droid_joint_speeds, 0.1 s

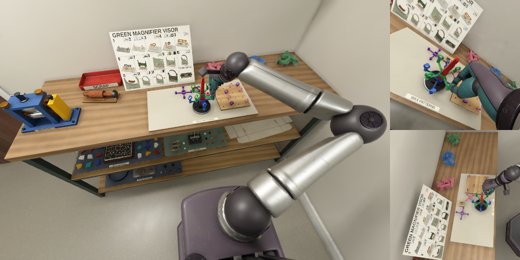R joints 65 66 102 105 -86 63 46, 562 -9 145, 0 8 -100, 100 7 1, 0, tips 15 39 124, 17 49 125, 6 45 63, -10 43 56, -22 42 51. Torso joints 628. Base. Camera 13 143 643, 57 -8 -82, -13 -99 0

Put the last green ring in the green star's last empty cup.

[0.01, 0.02, -0.04, 0.03, -0.03, -0.03, 0.02, 1.00, 0.000, 0.000, 0.000, 0.000, 0.000, 0.000, 0.000, 0.000, 0.000, 0.000, 0.000, 0.000, 0.000, 0.000, 0.000, 0.000, 0.000, 0.000, 0.00]
